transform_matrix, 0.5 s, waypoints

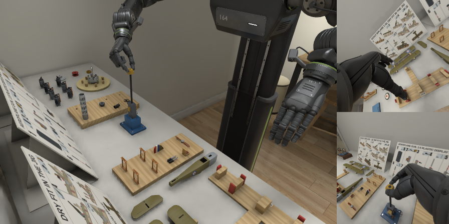R 443 -200 1053, -8 64 -77, 99 13 1, 7, tips 13 24 104, 13 50 106, 6 37 56, -8 34 51, -18 34 46. L 395 327 1076, 0 0 -100, -100 0 0, 81, tips 13 10 103, 18 -89 104, 3 -90 105, -11 -90 102, -24 -88 86. Base. Camera 884 454 1384, -59 -60 -54, -73 68 4
right matrix: -0.110 0.991 -0.076 0.443 0.759 0.133 0.637 -0.200 0.642 0.013 -0.767 1.053; gripper: 0.007; thumb: 0.013 0.024 0.104; index: 0.013 0.050 0.106; middle: 0.006 0.037 0.056; ring: -0.008 0.034 0.051; little: -0.018 0.034 0.046
left matrix: -0.001 -1.000 -0.002 0.395 -1.000 0.001 -0.001 0.327 0.001 0.002 -1.000 1.076; gripper: 0.081; thumb: 0.013 0.010 0.103; index: 0.018 -0.089 0.104; middle: 0.003 -0.090 0.105; ring: -0.011 -0.090 0.102; little: -0.024 -0.088 0.086
base: 0.000 0.000 0.000

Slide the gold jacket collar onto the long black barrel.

right matrix: -0.113 0.991 -0.073 0.443 0.764 0.133 0.632 -0.200 0.636 0.016 -0.772 0.980; gripper: 0.000; thumb: 0.014 0.031 0.103; index: 0.014 0.044 0.104; little: -0.018 0.034 0.045
left matrix: -0.001 -1.000 -0.001 0.395 -1.000 0.001 -0.001 0.327 0.001 0.001 -1.000 1.076
